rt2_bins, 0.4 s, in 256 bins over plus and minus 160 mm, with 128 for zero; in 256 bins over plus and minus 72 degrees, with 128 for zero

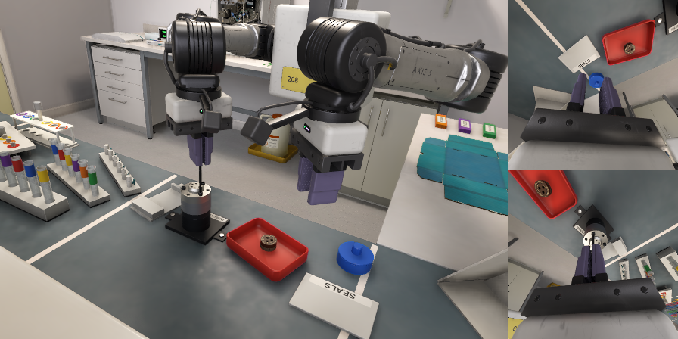R 661 29 167, 0 0 -100, 86 -51 0, 3. L 681 247 189, 0 0 -100, -68 -73 0, 24. Base. Camera 1070 363 414, -78 -43 -46, -51 86 6

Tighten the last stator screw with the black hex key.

0 127 127 132 128 128 141 255 128 128 128 128 128 128 190 128 128 128
